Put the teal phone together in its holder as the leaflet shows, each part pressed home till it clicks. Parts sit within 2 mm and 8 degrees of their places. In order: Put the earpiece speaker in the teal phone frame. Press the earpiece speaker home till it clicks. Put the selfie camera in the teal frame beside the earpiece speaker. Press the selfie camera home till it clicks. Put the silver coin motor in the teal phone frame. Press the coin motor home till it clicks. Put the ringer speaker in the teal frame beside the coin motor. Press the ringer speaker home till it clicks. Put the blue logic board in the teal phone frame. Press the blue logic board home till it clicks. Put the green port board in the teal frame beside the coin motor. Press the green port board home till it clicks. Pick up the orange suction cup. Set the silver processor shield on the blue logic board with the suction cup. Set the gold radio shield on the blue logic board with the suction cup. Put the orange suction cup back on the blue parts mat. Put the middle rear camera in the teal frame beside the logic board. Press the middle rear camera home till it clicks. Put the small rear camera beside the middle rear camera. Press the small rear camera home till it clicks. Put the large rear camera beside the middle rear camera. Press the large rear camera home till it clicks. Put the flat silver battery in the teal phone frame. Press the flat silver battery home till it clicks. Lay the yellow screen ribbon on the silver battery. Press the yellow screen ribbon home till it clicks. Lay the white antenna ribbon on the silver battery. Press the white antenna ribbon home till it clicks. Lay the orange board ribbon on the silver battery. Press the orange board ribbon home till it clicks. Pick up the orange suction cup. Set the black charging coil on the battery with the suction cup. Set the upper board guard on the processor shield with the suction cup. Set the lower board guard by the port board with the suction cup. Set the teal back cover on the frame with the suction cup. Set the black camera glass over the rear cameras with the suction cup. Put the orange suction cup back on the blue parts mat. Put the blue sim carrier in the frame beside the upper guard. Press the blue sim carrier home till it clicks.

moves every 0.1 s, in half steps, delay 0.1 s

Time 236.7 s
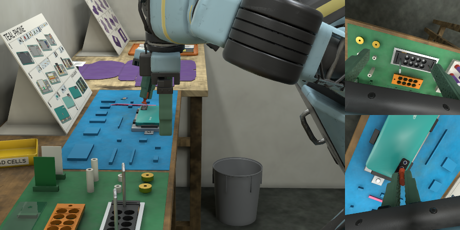C517 R479609639478595478430469436010e556552687 L496579487500600500499500400110e528529417

R489486503524500474500
R492486502522500478500e440476473
R495490501514500487500e464484479
hold
hold
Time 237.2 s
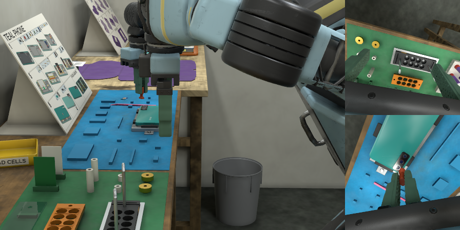C517 R476605639500600499426499432010e541547680 L495579487500600500499500400110e527529417

R502504501500500500500
R501500498
R500498491
R500500479500498500500
R504500452500494500500
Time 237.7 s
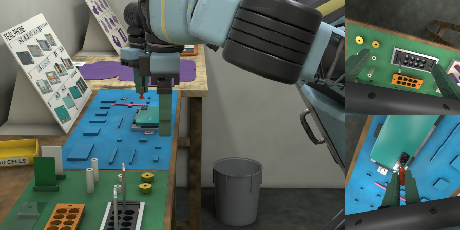C517 R476605639500600499426500433010e541547680 L495579487500600500499500400110e528528417

R509500427500492500500
R509500411500490500500
R509502404500490500500e453490469
R510502402500490500500e448488461
R512498403500490500500e447492456
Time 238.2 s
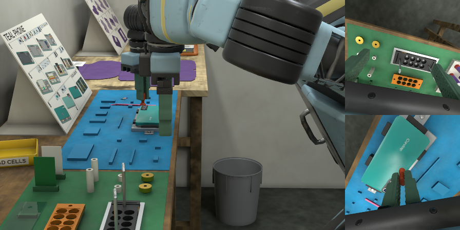C517 R478605619500600500432500427010e532546674 L495579487500600500499500400110e528529417

R510498402498490499500e448496454
R510502402498490499500e448494450
R512502403499490502500
R512500403499490502500
R512506403500490500500
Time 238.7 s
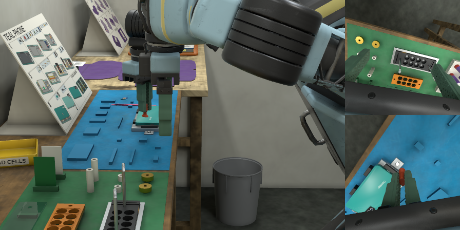C517 R481605596500600500438500422010e517544660 L495579487500600500499500400110e528529417

R510512402500490500500
R509526408498490499500e456508427
R508540422497490501500
R506544448499494502500
R503540474
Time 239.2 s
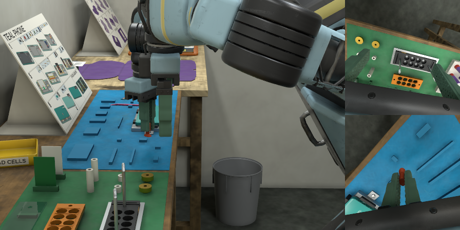C517 R484609570501600500446500416010e505547641 L495579487500600500499500400110e527529417

R500528491
R501516498
R500508500
R500506500
R500504500
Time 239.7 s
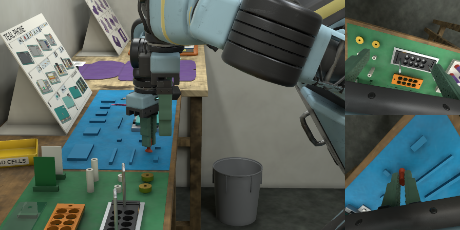C517 R485617565500600499447499415010e503550638 L495579487500600500499500400110e527529417

R500504500500500500521
hold
hold
hold
hold
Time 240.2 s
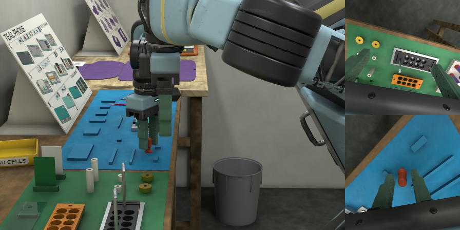C517 R485618565500600499447499415031e503551638 L495579487500600500499500400110e527529417

hold
R500494500
R500484500
R500470504
R499462511500502500500
R493470533500512500500
R487486559500520500495
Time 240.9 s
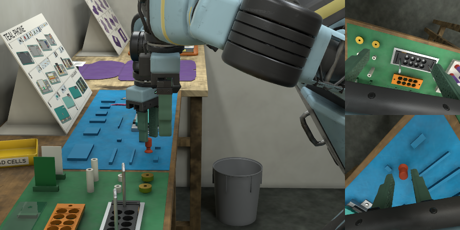C517 R484612566500600499447499415031e504548639 L495579487500600500499500400110e528529417

R481496581501526498500e533494563
R479498594501532498500e540492567
R477500597500534500500
R479502598500532500500
R478500600500532500500
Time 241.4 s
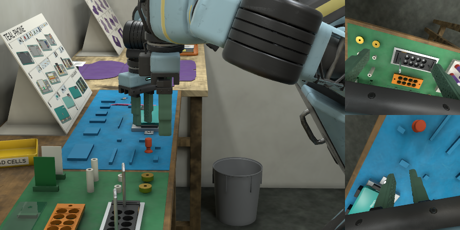C517 R479610587500600499427500432026e513547655 L495579487500600500499500400110e528529417

R478498600500534500500
R479500598501534498500
R479500598503532499500e543496541
R479500598502532501500
R479498598500534500500
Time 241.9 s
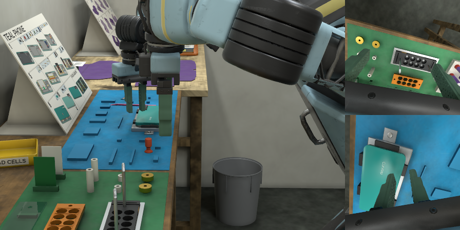C517 R473610614500600500409500458026e526548669 L495579487500600500499500400110e528529417

R479500598500534500500
R479502598500532500500
R479500598500532500500
R479500598503534499500
R479500598503534499500e516494509
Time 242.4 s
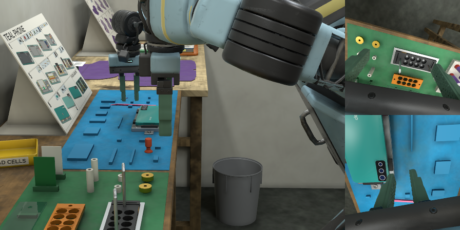C517 R467610641500600499401500488026e535549676 L495579487500600500499500400110e528529417

R479500598500532500500
R478500596500532500500
R479504594500532500500
R479512589502530501500
R481522581502528501500
